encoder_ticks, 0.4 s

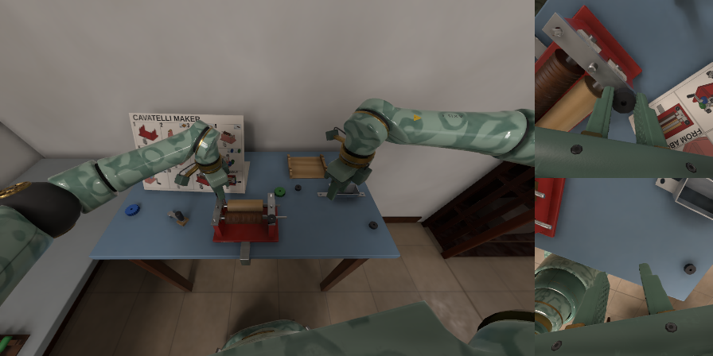R joints 99 61 -98 122 -123 100 5, 405 -262 196, 0 2 -100, 42 -91 -1, 36. L joints 80 18 -83 79 -141 108 140, 522 72 123, -1 0 -100, 91 40 0, 24. Torso joints 335. Base. Camera 144 -15 589, 66 -13 -74, -19 -98 0
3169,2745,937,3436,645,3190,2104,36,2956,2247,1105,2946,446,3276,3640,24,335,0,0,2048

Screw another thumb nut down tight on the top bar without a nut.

3169,2745,937,3436,645,3190,2104,36,3018,2250,1013,2946,556,3195,3090,0,335,0,0,2048
